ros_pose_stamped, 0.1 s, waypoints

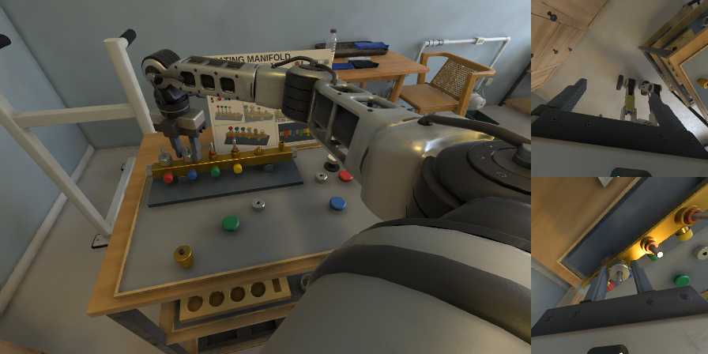R 564 -264 909, 0 0 -100, -88 -47 0, 40. L 364 275 1073, 0 0 -100, 0 -100 0, 110. Base. Head -47 43. Camera 97 -60 1269, 50 -53 -69, -73 -69 0
right_pose: {position: {x: 0.5638, y: -0.2640, z: 0.9091}, orientation: {x: -0.858, y: 0.514, z: -0.001, w: 0.001}}
right_gripper: {position: 0.0403}
left_pose: {position: {x: 0.3642, y: 0.2752, z: 1.0730}, orientation: {x: 1.000, y: 0.000, z: 0.000, w: 0.000}}
left_gripper: {position: 0.1100}
base: {forward: 0.0000, left: 0.0000, turn_left: 0.000}
head: {pan: -0.814, tilt: 0.756}

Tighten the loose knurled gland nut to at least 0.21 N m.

right_pose: {position: {x: 0.5644, y: -0.2638, z: 0.9097}, orientation: {x: -0.959, y: 0.284, z: -0.001, w: 0.001}}
head: {pan: -0.808, tilt: 0.756}
